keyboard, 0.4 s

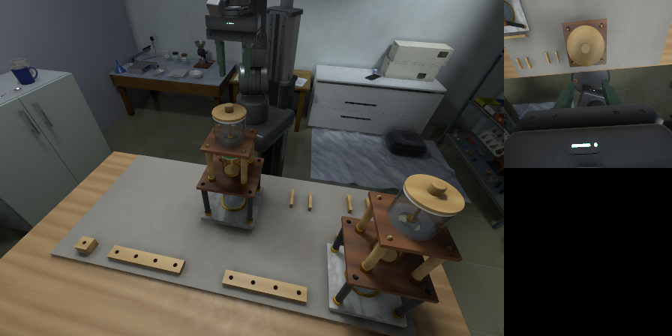R -38 207 573, 0 100 0, -98 0 21, 51. Base. Camera 655, 1 67 74, 100 -2 0

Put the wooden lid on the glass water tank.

> d2 f4 w11
